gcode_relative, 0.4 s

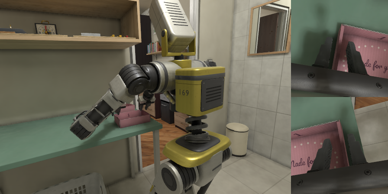R 453 -64 72, 61 -9 -79, -15 -99 0, 31. L 484 140 73, 61 -10 -79, -16 -99 0, 27. Base. Camera -424 482 372, 82 -53 -20, -55 -83 -5

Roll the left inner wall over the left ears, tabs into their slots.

T1 G91 G1 X-27.2 Y-46.1 Z61.0 A3.8 B5.5 C0.3 S30.5
T2 G91 G1 X-12.2 Y51.0 Z61.1 A-1.8 B6.0 C0.1 S32.5
